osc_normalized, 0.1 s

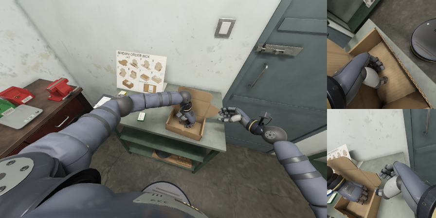R 558 -192 988, 11 86 -50, 99 -13 0, 40, tips 15 19 124, 21 74 125, 4 74 125, -12 75 121, -28 77 109. L 529 -7 861, 4 34 -94, 13 93 34, 22, tips 15 -27 124, 21 -63 124, 4 -64 124, -12 -67 122, -27 -68 109. Base. Head 15 50. Camera 125 20 1474, 62 17 -77, 26 -97 0

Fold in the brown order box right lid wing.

[-0.019, 0.056, -0.003, 0.000, 0.000, 0.000, 0.18, 0.000, 0.000, 0.000, 0.000, 0.000, 0.000, 0.000, 0.000, 0.000, 0.000, 0.000, 0.000, 0.000, 0.000, 0.000, 0.001, 0.000, -0.003, 0.000, 0.000, 0.000, 0.50, 0.000, 0.000, 0.000, 0.000, 0.000, 0.000, 0.001, -0.003, 0.006, 0.000, 0.000, 0.000, 0.000, 0.000, 0.000, 0.000, 0.000, 0.000, 0.000, 0.000]
